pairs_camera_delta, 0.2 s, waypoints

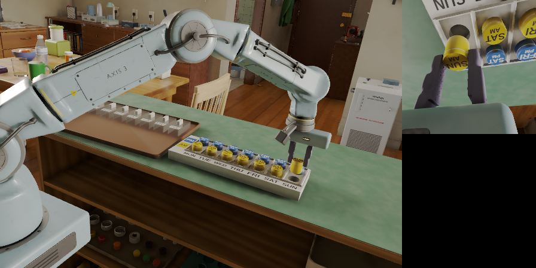R 241 63 876, -8 92 39, -89 -25 39, 29. Base. Camera 469, 8 -92 -39

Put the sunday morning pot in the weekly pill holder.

position x=-1 y=+4 z=+2 grip=-4
